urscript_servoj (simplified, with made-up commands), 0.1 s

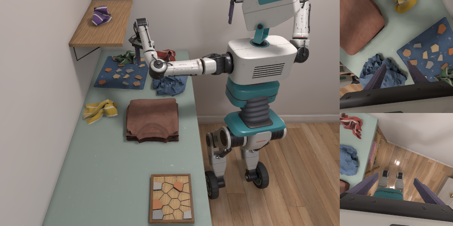R joints 154 8 -117 74 -27 99 -125, 371 -30 374, 0 0 -100, 0 -100 0, 128. L joints 68 93 -44 89 91 -114 133, 329 582 173, 0 -1 -100, 70 71 0, 73. Torso joints 271. Base. Camera -1098 760 1060, 72 -17 -67, -23 -97 0
right: servoj([2.6814, 0.1355, -2.0442, 1.2899, -0.4730, 1.7252, -2.1799])
right: rq_move(0)
left: servoj([1.1891, 1.6157, -0.7693, 1.5602, 1.5925, -1.9864, 2.3182])
left: rq_move(110)
set_torso([0.271])
set_base([0.000, 0.000, 0.0000])

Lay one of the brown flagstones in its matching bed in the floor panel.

right: servoj([2.6804, 0.1352, -2.0445, 1.2886, -0.4733, 1.7256, -2.1806])
left: servoj([1.1389, 1.6059, -0.8156, 1.5090, 1.5729, -1.8902, 2.2712])
